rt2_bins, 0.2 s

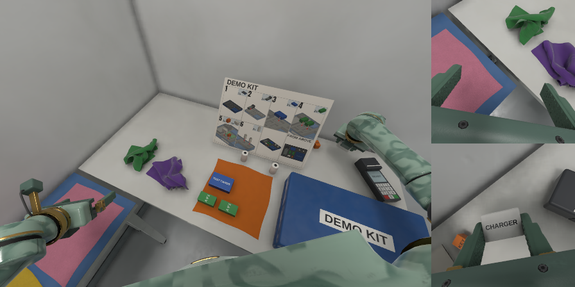R 436 -639 89, 25 -44 -86, -87 -49 0, 48. L 354 298 178, 67 1 -74, -1 -100 -2, 110. Base. Head -12 52. Camera 115 -15 648, 61 -12 -78, -20 -98 0

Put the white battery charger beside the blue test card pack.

0 112 146 149 128 128 142 151 128 128 128 128 128 128 0 128 128 128 128 128
